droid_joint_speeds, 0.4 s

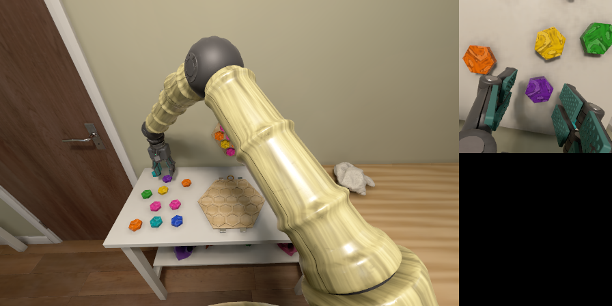R joints 123 -15 24 73 -16 -51 52, 835 145 80, 0 0 -100, 29 96 0, 57. Torso joints 597. Base. Head -13 36. Camera 136 -19 661, 78 -18 -59, -22 -97 0

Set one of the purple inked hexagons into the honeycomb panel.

[-0.14, -0.01, 0.02, -0.14, -0.08, -0.02, 0.16, 0.49, 0.001, 0.000, 0.000, 0.000, 0.00, 0.00]
